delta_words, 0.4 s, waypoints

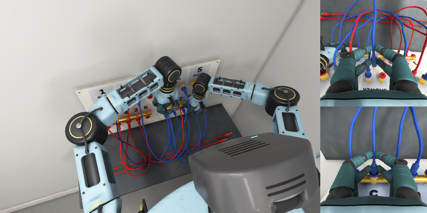R 189 824 560, -1 100 2, -95 0 -32, 2, tips 19 -8 130, 19 10 130, -19 12 130, -19 -11 130. L 29 634 438, 1 100 0, -94 1 -35, 2, tips 19 9 131, 19 -10 132, -19 -10 130, -19 13 130. Base. Camera 970, 1 82 58, 100 -1 0

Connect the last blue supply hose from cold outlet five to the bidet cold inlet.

R right 4 up 3 near 11 tipaway 0 open 22t500485501i500513501m500510502r500489502 L near 1 close 2t500476485i500537475m500530481r500469481 B500500500
